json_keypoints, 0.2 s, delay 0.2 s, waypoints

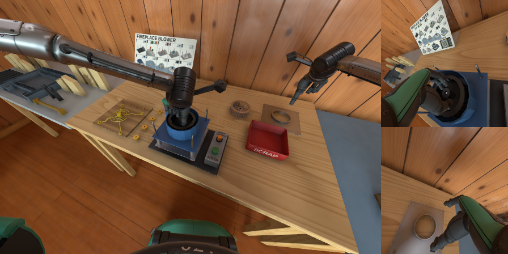R 650 -430 137, -1 -1 -100, 77 -63 0, 96, tips 15 -12 123, 23 102 125, 6 107 125, -10 40 66, -21 39 60. L 479 66 141, 1 0 -100, -92 -38 -1, 33, tips 14 -23 124, 24 -71 125, 6 -70 125, -10 -41 63, -21 -39 57. Base. Head 4 41. Camera 143 6 481, 65 5 -75, 7 -100 -1
{"right": {"points": [650.6, -429.4, 257.3, 605.0, -393.4, 137.4, 694.6, -467.0, 137.3], "thumb": [15.3, -12.1, 123.1], "index": [23.1, 102.3, 125.4], "middle": [6.1, 106.5, 125.5], "ring": [-9.9, 40.1, 66.2], "little": [-21.1, 38.9, 59.7]}, "left": {"points": [478.0, 65.1, 261.4, 454.8, 55.5, 141.2, 503.5, 75.5, 141.7], "thumb": [14.3, -22.7, 124.2], "index": [23.5, -70.6, 125.2], "middle": [6.1, -70.0, 125.4], "ring": [-9.7, -40.9, 62.6], "little": [-21.2, -39.0, 56.9]}, "base": [0.0, 0.0, 0.000], "head": [0.070, 0.717]}

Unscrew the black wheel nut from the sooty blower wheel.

{"right": {"points": [650.6, -429.2, 257.4, 604.7, -393.6, 137.5, 694.4, -466.4, 137.3], "index": [24.3, 105.3, 124.3], "middle": [6.0, 106.5, 125.5], "ring": [-10.0, 40.7, 65.5], "little": [-21.7, 39.7, 59.2]}, "left": {"points": [478.9, 65.5, 261.8, 456.7, 78.6, 141.6, 502.9, 52.9, 141.9], "thumb": [13.9, -23.0, 123.9], "index": [23.5, -69.9, 125.2], "middle": [6.1, -70.1, 125.4], "ring": [-9.6, -40.3, 65.9], "little": [-21.1, -39.0, 59.6]}, "base": [0.1, -0.1, 0.000]}
